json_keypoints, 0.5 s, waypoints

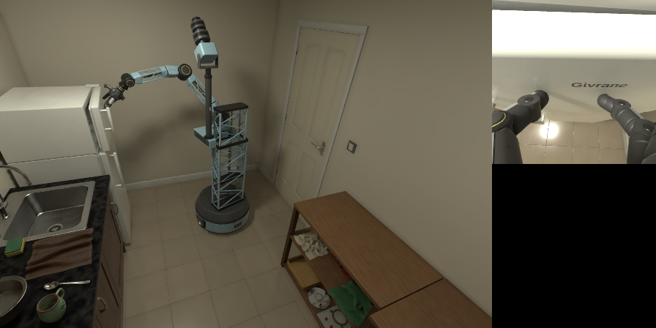R 380 880 564, 18 68 -71, 97 -26 0, 72, tips 0 -50 176, 30 124 157, 0 45 178, -30 125 157. Base. Camera -1733 1167 1261, 65 -55 -53, -61 -79 7
{"arm": {"points": [358.4, 798.4, 648.6, 336.0, 892.1, 563.6, 424.6, 868.3, 563.6], "thumb": [0.0, -49.6, 175.9], "index": [30.3, 124.4, 157.1], "middle": [0.0, 45.4, 178.0], "ring": [-30.3, 124.7, 157.1]}, "base": [0.0, 0.0, 0.000]}

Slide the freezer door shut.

{"arm": {"points": [358.7, 815.5, 648.1, 338.9, 910.0, 563.7, 425.8, 884.6, 563.5], "thumb": [0.0, -47.8, 176.0], "index": [30.3, 124.2, 157.2], "middle": [0.0, 45.0, 177.6], "ring": [-30.3, 124.7, 157.2]}, "base": [0.1, 0.0, -0.001]}
